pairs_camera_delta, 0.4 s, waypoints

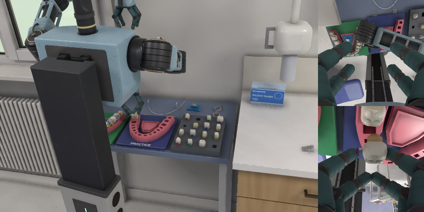R -123 29 1582, 9 100 -1, 100 -9 -2, 34, tips 18 -24 131, 19 26 131, -19 7 125, -19 -7 125. L -137 -358 1495, 8 86 50, 92 14 -38, 50, tips 19 33 131, 19 -33 131, -19 -33 131, -19 33 131. Base. Camera 913, -8 -86 -50

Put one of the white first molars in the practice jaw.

R: position x=-7 y=+7 z=+4 rotation rx=+0.5 ry=+1.3 rz=+1.2 grip=-14 thumb thumb_x=+0 thumb_y=+14 thumb_z=-4 index index_x=+0 index_y=-24 index_z=-8 middle middle_x=+0 middle_y=-3 middle_z=-1 ring ring_x=+0 ring_y=+3 ring_z=-1 | L: position x=+1 y=+0 z=+0 rotation rx=+0.1 ry=+0.0 rz=+0.0 grip=+1 thumb thumb_x=+0 thumb_y=+0 thumb_z=+0 index index_x=+0 index_y=-1 index_z=+0 middle middle_x=+0 middle_y=-1 middle_z=+0 ring ring_x=+0 ring_y=+0 ring_z=+0 | base forward=+0 left=+0 turn_left=+0.0
